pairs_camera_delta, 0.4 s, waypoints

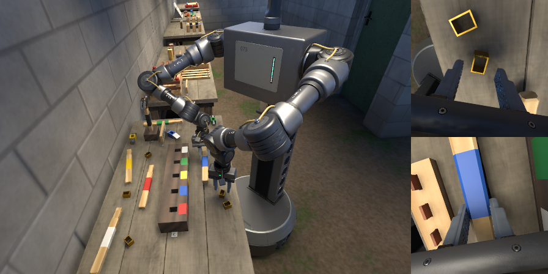R -3 107 1155, 9 93 37, -100 8 4, 29. L 74 227 979, 5 80 60, -96 -14 26, 46. Base. Camera 818, -5 -80 -59

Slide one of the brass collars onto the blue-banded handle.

R: position x=+3 y=-49 z=-47 rotation rx=+1.9 ry=+25.0 rz=-3.6 grip=-29 | L: position x=+0 y=+0 z=+0 | base forward=+0 left=+0 turn_left=+0.0
